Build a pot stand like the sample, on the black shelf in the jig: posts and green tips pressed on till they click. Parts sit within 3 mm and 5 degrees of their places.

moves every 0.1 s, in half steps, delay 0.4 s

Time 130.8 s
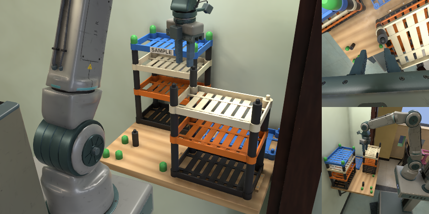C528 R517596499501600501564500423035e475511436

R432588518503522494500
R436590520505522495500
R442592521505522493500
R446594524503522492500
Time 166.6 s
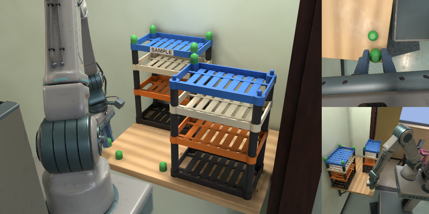C528 R456661493517599495470500405024e449528467

R554404478
R556406479
R558406477
R561408475
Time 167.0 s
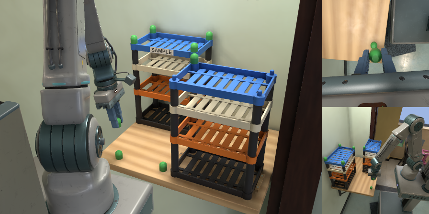C528 R467639489516599495470500405024e456514448

R563410476
R565412474
R569414473
R572418469
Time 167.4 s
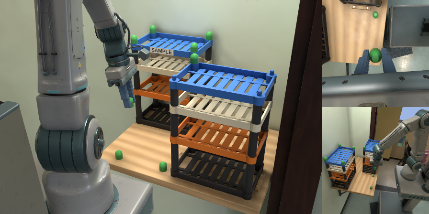C528 R478618483517598495470500405024e459507429

R574422469500500502500
R572434469
R567448472
R552470478
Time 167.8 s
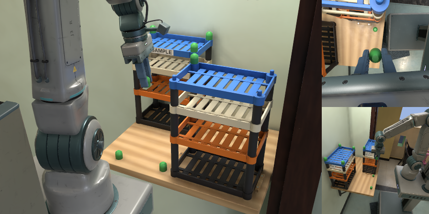C528 R493599477517598495470500405024e460504414

R537488486
R521498495
R508502501
hold
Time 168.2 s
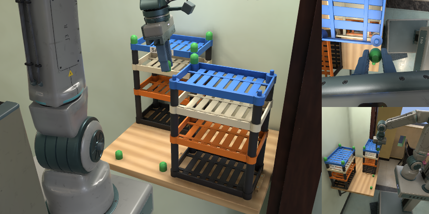C528 R507586470516599495470500405024e460503407

hold
R504510503
R504520501
R504526501
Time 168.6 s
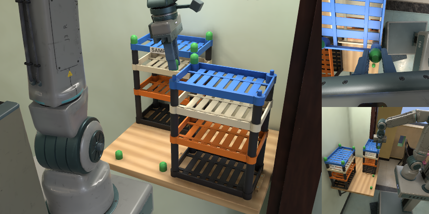C528 R510585468516599495470500405024e460503406

R502526502500500498500
R502526502
R501524504
R501526504
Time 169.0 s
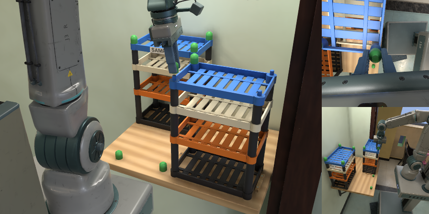C528 R510588468516599495470500405024e460503407

R501528504
R504530503
R504526503
R504526503
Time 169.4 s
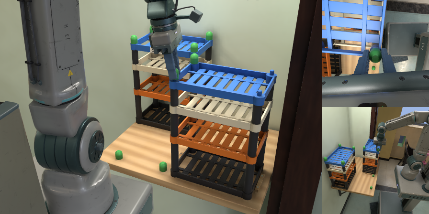C528 R511592468518598495470501405024e461503408

R504524503
R501510504
R501498504
R502494502
